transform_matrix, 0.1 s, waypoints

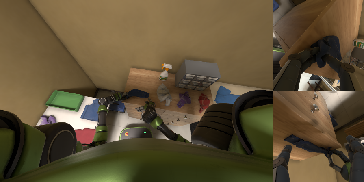R 353 -88 238, 44 29 -85, -60 80 -3, 126, tips 0 -75 145, 12 74 146, -12 74 147. L 468 67 189, 33 -59 -73, 36 -64 68, 0, tips 0 12 145, 12 -5 146, -12 -5 146. Base. Camera 94 -5 1015, 46 -4 -89, -8 -100 0
right matrix: -0.672 -0.595 0.440 0.353 -0.519 0.803 0.293 -0.088 -0.528 -0.031 -0.849 0.238; gripper: 0.126; thumb: 0.000 -0.075 0.145; index: 0.012 0.074 0.146; middle: -0.012 0.074 0.147
left matrix: 0.873 0.360 0.330 0.468 0.489 -0.640 -0.593 0.067 -0.003 0.679 -0.734 0.189; gripper: 0.000; thumb: 0.000 0.012 0.145; index: 0.012 -0.005 0.146; middle: -0.012 -0.005 0.146
base: 0.000 0.000 0.000

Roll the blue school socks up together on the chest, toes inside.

right matrix: -0.673 -0.595 0.440 0.353 -0.518 0.803 0.294 -0.088 -0.528 -0.030 -0.849 0.238; thumb: 0.000 -0.075 0.146; index: 0.012 0.074 0.147; middle: -0.012 0.073 0.147
left matrix: 0.873 0.339 0.352 0.469 0.489 -0.608 -0.626 0.065 0.002 0.718 -0.696 0.198; thumb: 0.000 -0.009 0.135; index: 0.012 0.012 0.138; middle: -0.012 0.010 0.138
